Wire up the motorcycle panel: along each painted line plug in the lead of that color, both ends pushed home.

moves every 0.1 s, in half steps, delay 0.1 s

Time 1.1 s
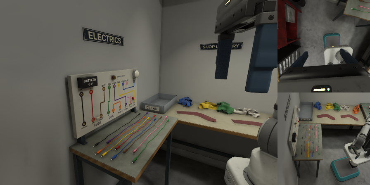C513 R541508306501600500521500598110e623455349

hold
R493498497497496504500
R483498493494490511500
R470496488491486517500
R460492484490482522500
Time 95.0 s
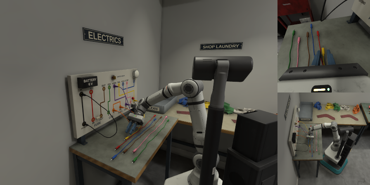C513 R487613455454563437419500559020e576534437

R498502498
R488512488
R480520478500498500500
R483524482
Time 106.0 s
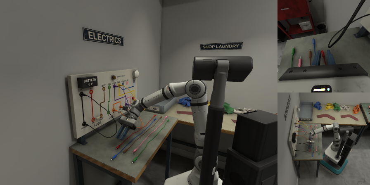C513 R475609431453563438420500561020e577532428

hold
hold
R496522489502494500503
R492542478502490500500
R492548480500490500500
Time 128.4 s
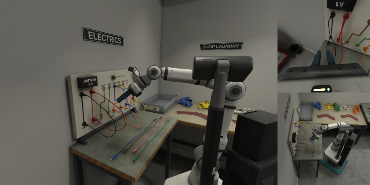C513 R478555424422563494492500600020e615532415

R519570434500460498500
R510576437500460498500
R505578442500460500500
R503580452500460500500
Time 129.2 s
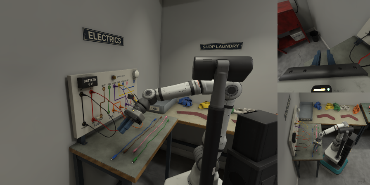C513 R480588405439563452438500579020e606531416

R481580513500460500500
R475578524500460500500
R474572528500462500500
R477554524500472500500
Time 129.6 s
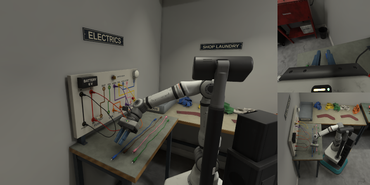C513 R476604409455563436418500558020e584531422

R484534517502482500500
R495514507502490500500
hold
hold
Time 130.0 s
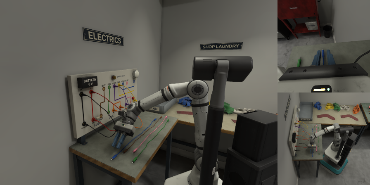C513 R474609411461563433413500550020e577532424

hold
R496522487
R492544476500498500500
R492550478
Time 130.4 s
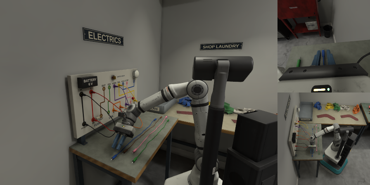C513 R473613408461563432413500550020e575533424

R498542489500498500500
R499526494
R498516498
hold
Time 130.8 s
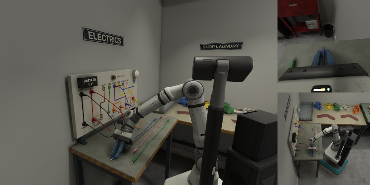C513 R472619407462563432413500549020e571534425

hold
R502504500500500498480
hold
hold
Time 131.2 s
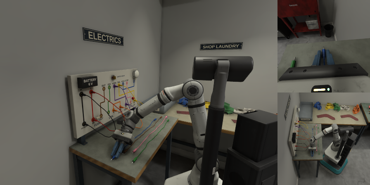C513 R473619407462563432413501549012e571534425

hold
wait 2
R502486498502502500500
R510464492502504500500
R530436479500512500500
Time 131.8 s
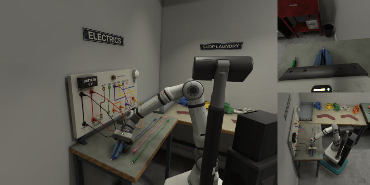C513 R473618406462563432413500549010e574533424

R546422474500520500500
R556414482500528500500
R557414499500532500500
R552416526500534500500
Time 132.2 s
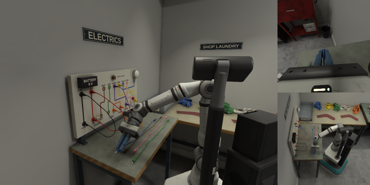C513 R483601402451563440422500563010e599530417

R543420549500532500500
R536426568500530500500
R531430579500530500500
R528436585500530500500
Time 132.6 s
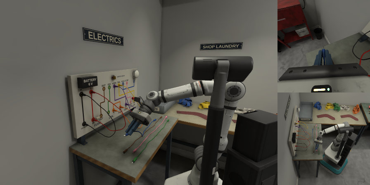C513 R492585414438563453439500579010e616532411

R524440588500528500500
R523442592500528500500
R522444594500526500500
R522446594500526500500
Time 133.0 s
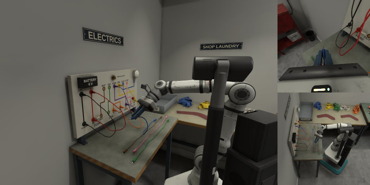C513 R498572432430563466457500590010e619534404

R522448598500528500500
R521450600502528498500
R521450600502528498500
R519452601500528500500
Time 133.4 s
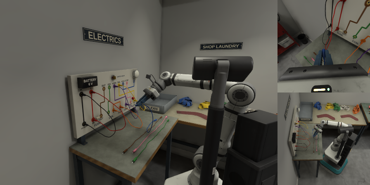C513 R503561453425563481476500597010e614533401

R519454603500528500500
R516458605500528500500
R514460607500530500500
R512464608500532500500
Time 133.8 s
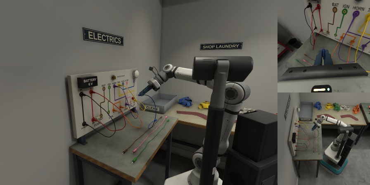C513 R507551474422563496496501600010e606532404

R507468609502532500500
R497476611502534500500
R485482611500536500500
R463494605500536500500
